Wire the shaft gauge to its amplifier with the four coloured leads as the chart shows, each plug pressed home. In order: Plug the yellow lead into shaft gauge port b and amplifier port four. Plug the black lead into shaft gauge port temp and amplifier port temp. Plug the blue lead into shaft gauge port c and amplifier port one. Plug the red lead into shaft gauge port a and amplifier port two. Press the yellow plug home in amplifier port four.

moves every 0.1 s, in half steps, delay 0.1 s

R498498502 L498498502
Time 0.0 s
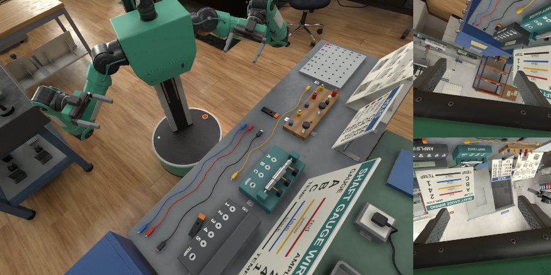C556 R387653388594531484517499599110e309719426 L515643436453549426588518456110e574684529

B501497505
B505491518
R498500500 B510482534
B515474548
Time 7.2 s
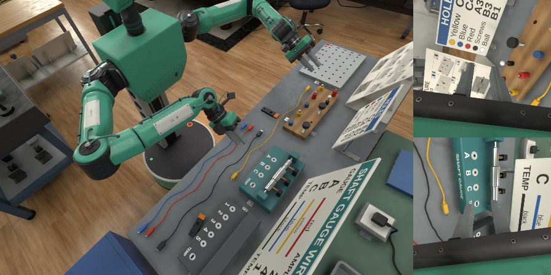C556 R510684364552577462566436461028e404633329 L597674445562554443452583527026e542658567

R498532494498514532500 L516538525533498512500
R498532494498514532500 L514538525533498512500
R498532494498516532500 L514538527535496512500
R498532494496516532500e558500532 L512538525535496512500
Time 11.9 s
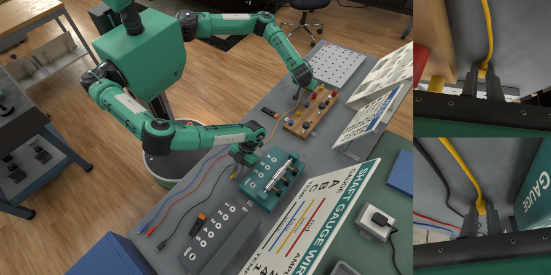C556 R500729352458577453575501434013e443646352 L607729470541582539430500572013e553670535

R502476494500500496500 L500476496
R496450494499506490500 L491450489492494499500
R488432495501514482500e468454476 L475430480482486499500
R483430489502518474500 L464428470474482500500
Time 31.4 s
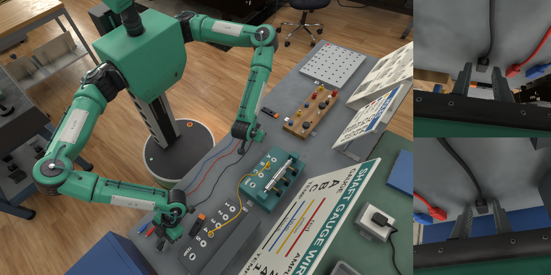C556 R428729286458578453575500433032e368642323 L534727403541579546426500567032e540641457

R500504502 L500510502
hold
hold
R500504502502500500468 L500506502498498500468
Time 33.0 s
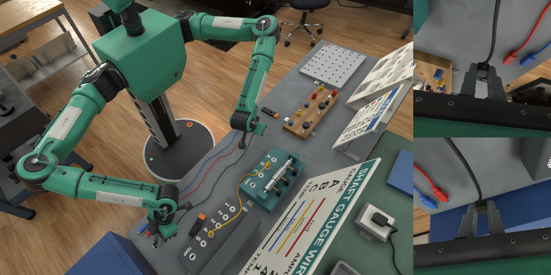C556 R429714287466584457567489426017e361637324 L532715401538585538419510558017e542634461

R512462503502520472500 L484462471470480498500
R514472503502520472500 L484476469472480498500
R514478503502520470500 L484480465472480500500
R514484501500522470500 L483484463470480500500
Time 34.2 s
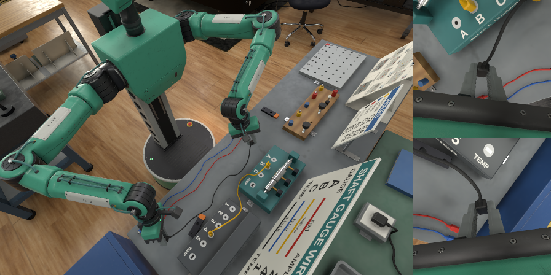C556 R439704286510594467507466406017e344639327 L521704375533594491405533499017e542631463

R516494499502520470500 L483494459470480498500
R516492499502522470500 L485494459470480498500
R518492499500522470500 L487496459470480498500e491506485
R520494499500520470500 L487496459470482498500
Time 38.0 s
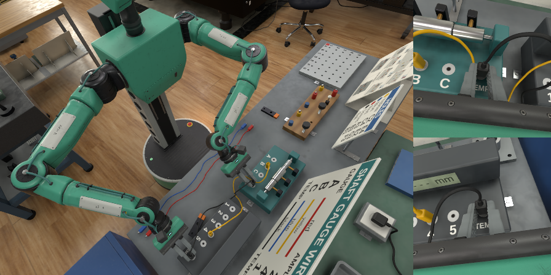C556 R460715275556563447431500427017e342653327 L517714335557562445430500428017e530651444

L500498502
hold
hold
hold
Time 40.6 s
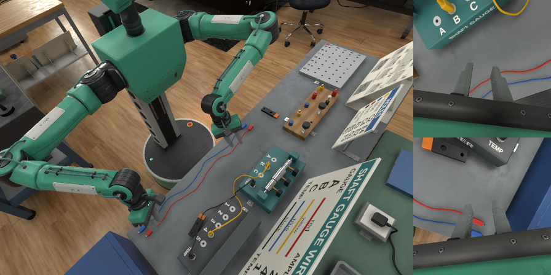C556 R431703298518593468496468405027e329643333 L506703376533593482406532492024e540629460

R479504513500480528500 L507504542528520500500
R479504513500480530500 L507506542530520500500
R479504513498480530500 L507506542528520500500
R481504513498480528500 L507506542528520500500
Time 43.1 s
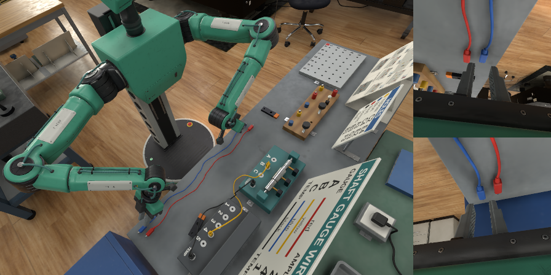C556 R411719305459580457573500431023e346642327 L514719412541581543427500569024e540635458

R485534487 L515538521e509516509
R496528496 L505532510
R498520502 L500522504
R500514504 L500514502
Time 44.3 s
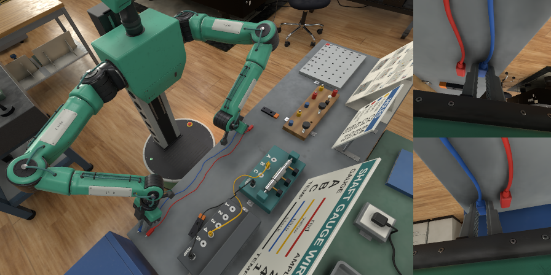C556 R407729302458579456573500431013e346645326 L517729416541581543427500569013e542640460

hold
R504502498 L500502502
R504484500500500496500 L500486502
R506462502499502492500 L498464500496498500500
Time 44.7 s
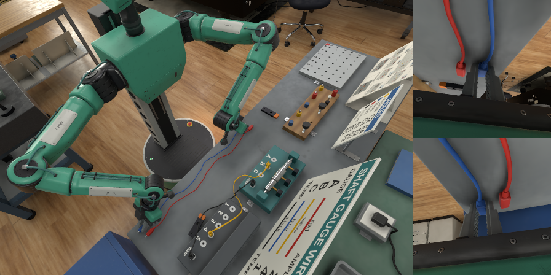C556 R407729302458579456573501431013e346645326 L517729416541581543427500569013e542640460

R507440512501508486500 L494440496486492499500
R513430519500514478500 L490432495478484500500
R520432523500518474500 L487436489474482500500e510460529
R527440520502520472500 L491442483470480500500e508466528
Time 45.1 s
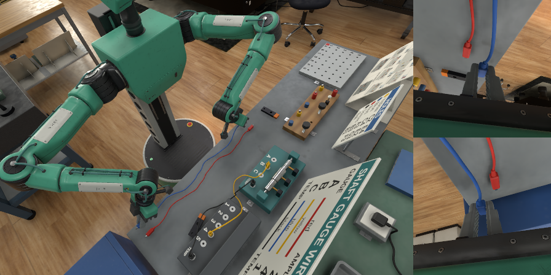C556 R410716304466585459567491426013e340643328 L516716415537585536422508562013e544633465

R535456518502522472500 L494456474470480500500e508478524
R543466517502522470500 L498470468470480500500e505486516
R549476517502520470500 L500478464472480500500
R551482516500520472500 L501482462472480498500
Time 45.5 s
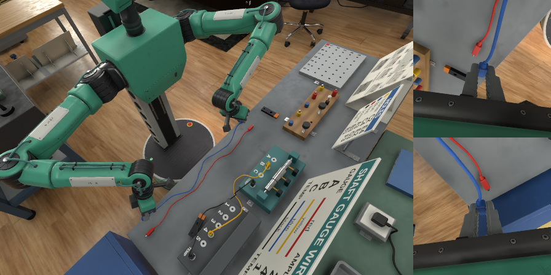C556 R418707307479591465550479416013e337640329 L515708408533592521414521546013e545627470

R553486514500520470500 L501486460470480498500
R557488514502520470500 L503490460468480500500
R559488516502520470500 L503492458468480500500
R559490514500520470500e522492494 L503494456470480498500
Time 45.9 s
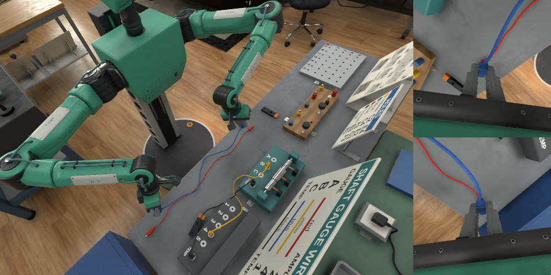C556 R431705310495595468530471409013e340640328 L515705398531595505408529526013e546627472

R559492512500520470500e524492494 L503494456470480498500
R559492514502520470500e522504492 L503492456470480500500
R559492514502520470500e524506492 L505494454470480500500
R561494512500520470500 L505496454470480498500
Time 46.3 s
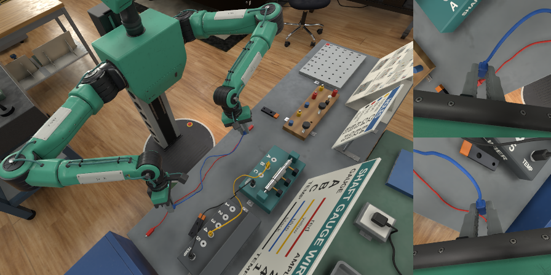C556 R444703313511594468508467406013e345640327 L516703388532594489406533503013e546628471

R561494512500520470500 L505496456470480498500
R561492512502520470500 L507494455470480500500
R561494514502520470500 L507494455470480500500
R561494512500520470500 L507494455470480498500e495512486
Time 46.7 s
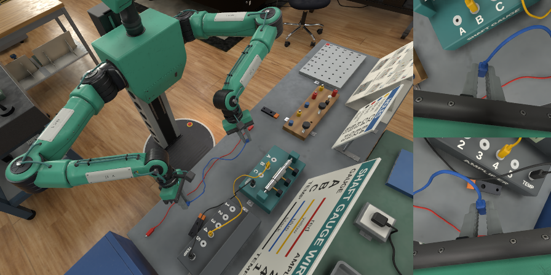C556 R458703315527590466485468406013e350641326 L517703377536590474407532481013e546631469

R559494510500520470500 L507496455470480498500e493512482
R559494510502520470500 L507496455470480498500
R559496510502520470500 L509496455468480498500
R559496508500520470500e542512495 L509496455468480500500
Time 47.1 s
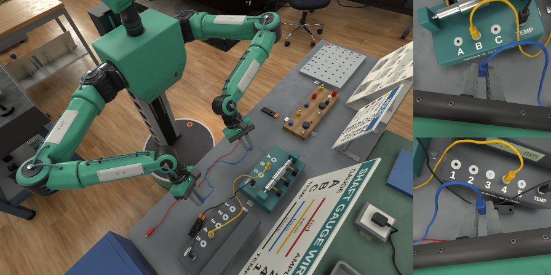C556 R470702316539584461466474410013e356644324 L519703367541583462411527462013e544634466

R559498508500520470500 L511498457470482500500
R556498504500520472500 L513500457470480498500e488524475
R556504500500520472500 L515504457470480498500e488526475
R556512496500520470500 L517508457470482498500e486534473
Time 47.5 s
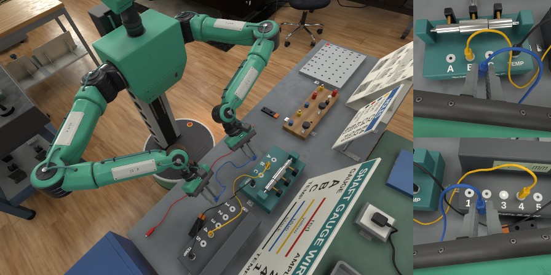C556 R484702317550573454445485418013e365647323 L521703356549571450420515442013e543639461

R550518493500518472500 L521514460474482498500e488540479
R543518489500516476500 L522514466476484500500e489536481
R532514492501512482500 L516510477482488499500
R520508497499508488500 L509506485488492499500
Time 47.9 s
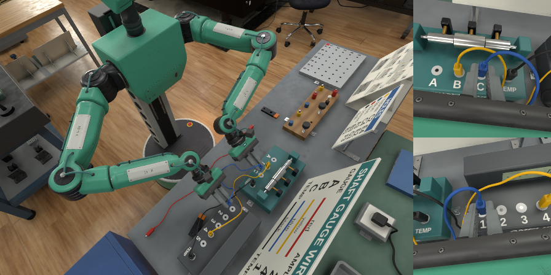C556 R495707315557562447433498426013e374654323 L526706347557561445429503430013e540647457

R508500499 L504500494
hold
hold
R500498504
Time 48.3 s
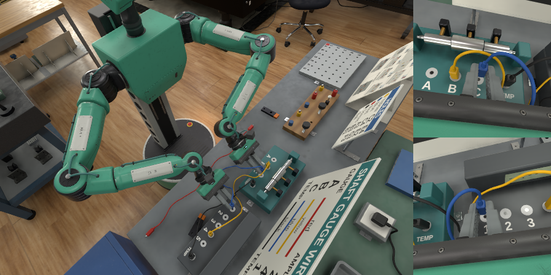C556 R497708314558560445431500428013e376657323 L527707345558559444430500428013e539649455

hold
L500500504
R500508502 L500510504
R500520502502498500500 L500520504
R500522502 L500522502498502500500
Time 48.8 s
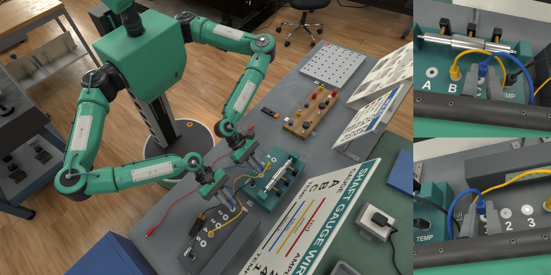C556 R497708314558560445431500427013e376657323 L527707345558559444430500428013e539650455

R500518502500500500500 L500518502
R498518504 L500516504
R498516504 L500516504
R500520504 L500522502e496510494
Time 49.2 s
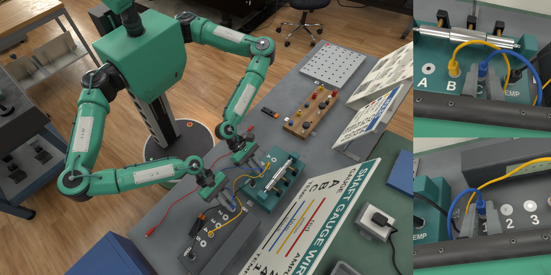C556 R497713314558560445431501427013e376660323 L527712345558558443430500429013e539653455

R500524504 L500526502
R500524502 L500524502
L500518502
R498506504 L500508502
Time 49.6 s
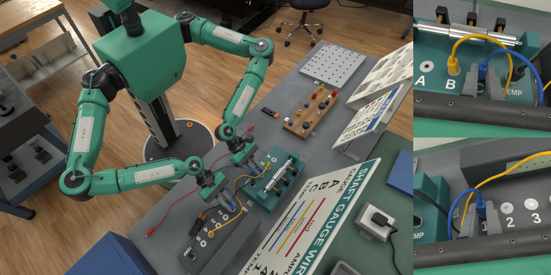C556 R497715314559559445431500427013e376662324 L527714345558557442430500429013e539654455

R498498504e504488500 L500500502
R498496504 L500498502
hold
hold
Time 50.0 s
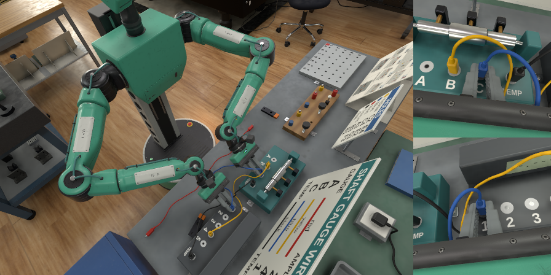C556 R497715314558560446431501427013e376660324 L527714345558558443430500429013e539653455

R498496504500500500513 L500498504500500500513
hold
R498498504
L498498502
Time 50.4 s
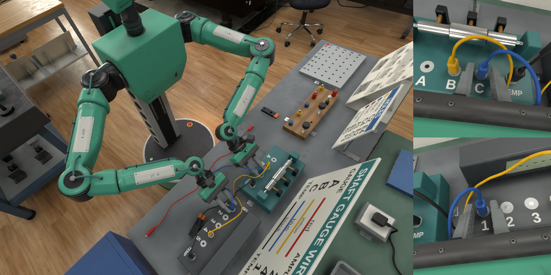C556 R497715314558560446432501427026e376660323 L527714345558559443430500429026e539653455

hold
hold
R495492508 L495494508
R483480519 L483482519
R470466528500500502500 L470468532
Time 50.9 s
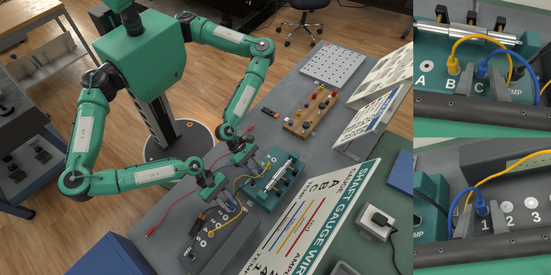C556 R496715315558561446432501427026e376660323 L526714346558559443430500429026e539653455

R457456539500498504500 L459458545504502500500
R451456540499492510500 L457458549510506499500
R448464530497486520500e464462499 L465466549520514501500e509456515
R449476520498482526500e468456500 L475476546528518502500e509454517
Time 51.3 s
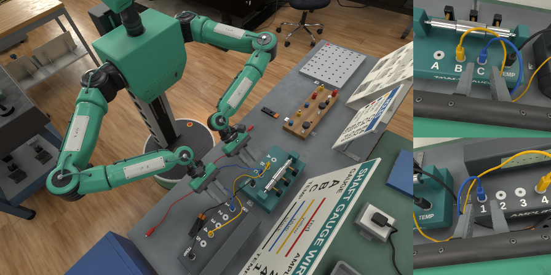C556 R488707322557563447434498425026e368656323 L518706354556560444428503431026e541648458

R453482513500480530500e470462502 L481482543530520502500e509460519
R457488509500480530500 L487488539530520500500e505466514
R458492503500480530500 L492492535530520500500
R458496497498480530500 L494496534530520502500
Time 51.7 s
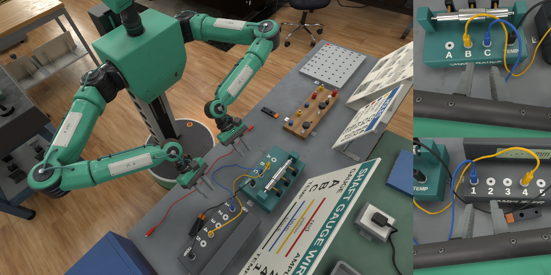C556 R477703325550574455447485416026e361648323 L514702363548572450419516444026e543639462

R457498493498480528500 L496500534528518502500
R459500493500480528500 L500500534528518500500
R459500491500480530500 L500502534530520500500
R459502489498480530500 L502504534530520502500
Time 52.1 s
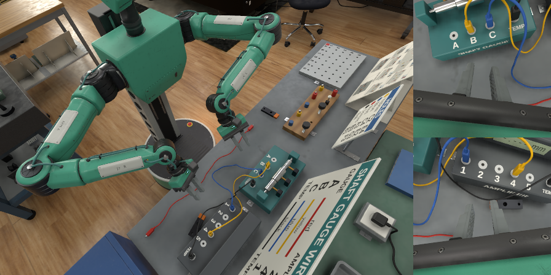C556 R469702323541582461463475410026e355644324 L513702369542581459412525459026e544634466

R459504487498480530500 L504504534530520502500
R459504487498482530500 L504502534530520502500
R459502487498482528500e498486502 L506504532530518500500e498486500
R459504485498480528500e498486502 L506504534530520500500e496486498
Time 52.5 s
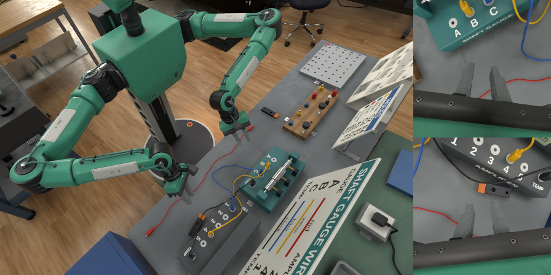C556 R458703320525591466487468406026e353641325 L514703377535590475407532484026e545631468

R459504485498480530500 L504504534528520500500
R459504487500480530500 L506504534528518500500
R461502485498480530500 L508504534530520502500
R459504485498482528500 L506504532530520502500
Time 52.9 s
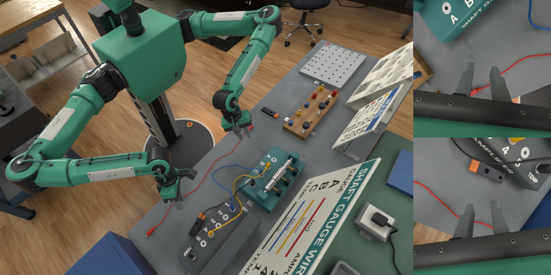C556 R449705316510594468510468406026e351639325 L515704384533594490406533505026e544629468

R459506485498482528500 L506506532528518500500
R459506485498480530500 L506506532528520500500
R461506485498480530500 L506506532530520500500
R461506485498480530500 L506508534530520500500
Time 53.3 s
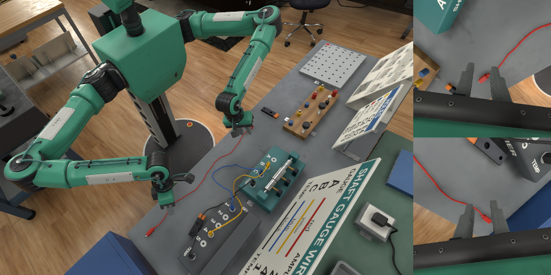C556 R441706312496595468528470409026e351638326 L517706390532595504408530524026e544628467

R461506485498480530500e512488499 L506508532530520500500
R463508487498482528500 L506510532528518500500
R463512489498480528500 L506512532528518500500e491502483
R463518489498480530500 L506516530530520500500
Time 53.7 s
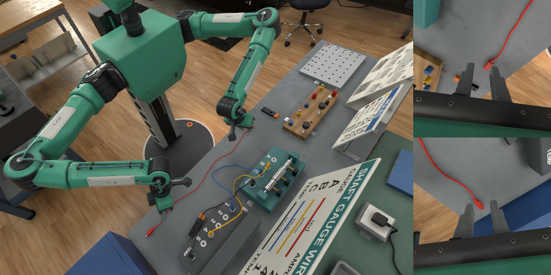C556 R432708308478591465550479416026e352637326 L518708397534591522414521547026e542629464

R467520490498480530500 L504520526530520500500
R471524492500482528500 L504526526528518500500
R476522494500484524500 L504524522524516500500
R480516495497486520500 L503518518520514501500
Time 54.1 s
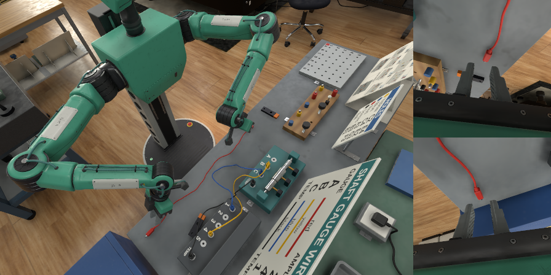C556 R424713305464584460566492425026e355637325 L520713403538585537422508563026e540631460

R484510497497490514500 L501512516514510501500
R490506499499494508500 L501508510508506499500
hold
hold
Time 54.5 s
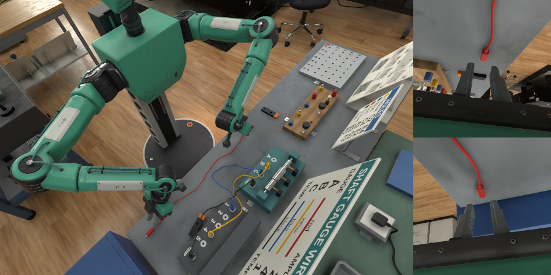C556 R421716304458579456572500431026e356638325 L520717406541580543428500569026e539633457

hold
R491510493500500500500 L507510518
R481524481500498500500 L516524529
R476534478 L522534533
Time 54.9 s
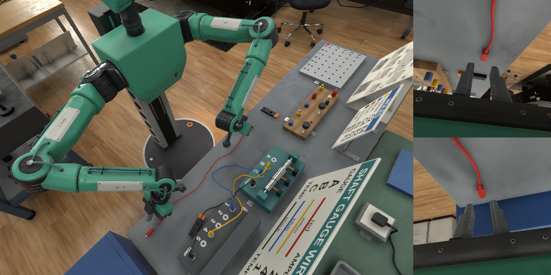C556 R420717303458579456572500431026e356638325 L520717406542580543428500569026e539634458

R479538479 L522540533e513516517
R487534489 L513536521
R496528498 L505528508
R500520502 L500522504
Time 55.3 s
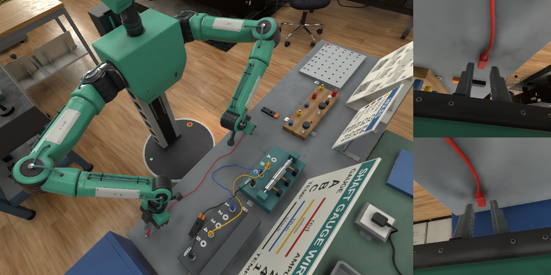C556 R416726298458579456573500431026e353642325 L525726413542580543428500569026e542637461

R500512502 L500516502
R500504502
hold
R500504502500500500503 L500504502500500502503
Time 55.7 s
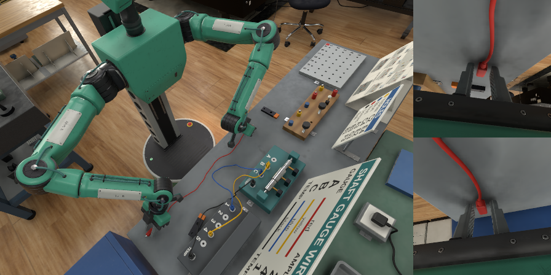C556 R415729298458579456573500431026e355643324 L525729413542580543428500569026e542639461

hold
hold
hold
hold
R498504504502500500472 L498504504498500500471
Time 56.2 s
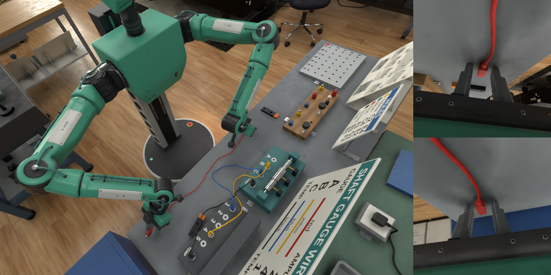C556 R416729298458579455573500431028e355643324 L525729413541580544428500569028e542639461

hold
hold
hold
hold
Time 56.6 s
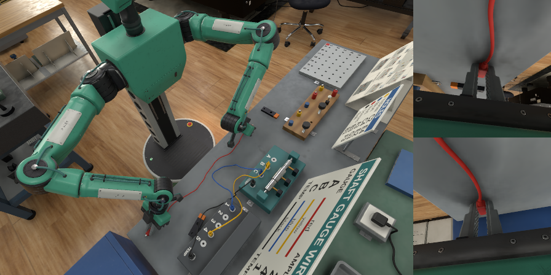C556 R415729299457579456573501431013e355643324 L525729413541580543428500569013e542639461

hold
R502492500 L502494500
R502472500498500496500e492486503 L502474500
R504450506499504490500e482476505 L498450500492494499500
R507434516501512482500 L494434500482488499500
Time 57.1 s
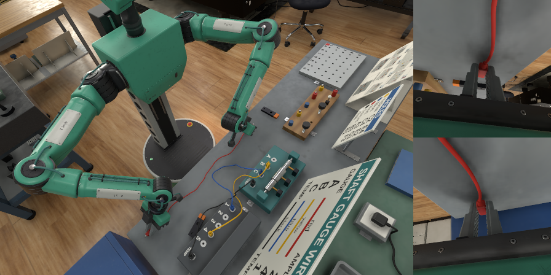C556 R416725298459580456572499431013e354642325 L525726412541581543427501569013e542638462

R513430519500518476500 L492432497474484500500
R519434517500520472500 L493438492472480500500e512464535
R525448514502522472500 L497450486472480500500e510470531
R533462514502522470500 L501464480470480500500e510484527
